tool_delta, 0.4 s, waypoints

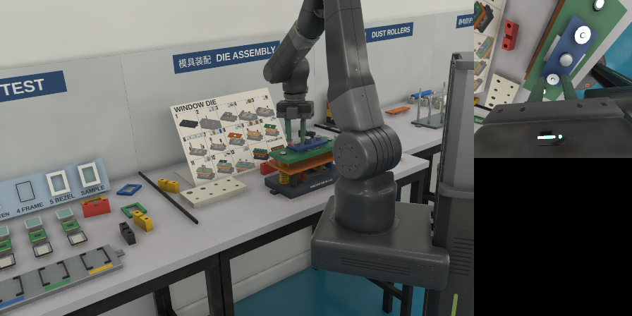R 161 433 1287, 0 100 0, 92 0 -38, 34. Base. Camera 600, -2 35 94, 100 7 0

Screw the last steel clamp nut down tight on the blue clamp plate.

R490514429500500500541 B500500500
